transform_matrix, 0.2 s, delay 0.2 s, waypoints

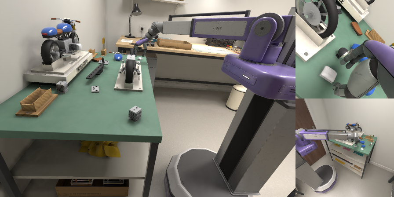R 556 -530 923, 0 0 -100, 99 15 0, 42, tips 15 19 122, 24 76 123, 6 76 123, -8 31 78, -18 33 70. Base. Camera 603 656 1201, -11 -87 -48, -99 7 11
matrix: -0.154 0.988 0.002 0.556 0.988 0.154 -0.003 -0.530 -0.003 0.001 -1.000 0.923; gripper: 0.042; thumb: 0.015 0.019 0.122; index: 0.024 0.076 0.123; middle: 0.006 0.076 0.123; ring: -0.008 0.031 0.078; little: -0.018 0.033 0.070
base: 0.000 0.000 0.000

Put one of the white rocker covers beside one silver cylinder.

matrix: -0.154 0.988 0.002 0.562 0.988 0.154 -0.003 -0.518 -0.004 0.002 -1.000 0.880; thumb: 0.015 0.020 0.122; index: 0.024 0.073 0.123; middle: 0.006 0.075 0.123; little: -0.018 0.033 0.071
base: 0.001 0.000 0.001
